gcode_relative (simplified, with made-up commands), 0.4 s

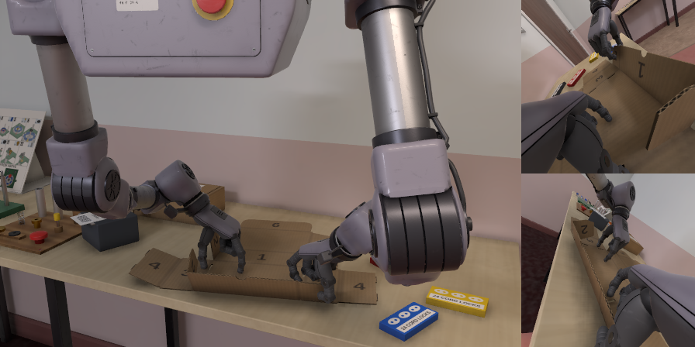R 260 -132 34, 10 10 -99, 71 69 14, 29, tips 16 17 109, 24 77 110, 5 44 74, -11 40 66, -27 38 59. L 382 80 17, 0 -1 -100, -1 100 -1, 50, tips 16 -2 124, 24 -89 126, 5 -45 65, -12 -42 58, -27 -39 53. Base. Camera -650 -213 533, 94 19 -27, 19 -98 -1

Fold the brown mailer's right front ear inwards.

T1 G91 G1 X47.1 Y11.9 Z16.1 A-0.3 B-0.2 C10.6 S28.7
T2 G91 G1 X0.0 Y0.0 Z0.0 A0.0 B0.0 C0.0 S35.0
T2 M100 (thumb) 0.0 1.7 0.2
T2 M100 (index) 0.1 -2.2 0.3
T2 M100 (middle) 0.0 1.0 3.9
T2 M100 (ring) -0.1 0.5 3.8
T2 M100 (little) -0.3 0.4 2.0
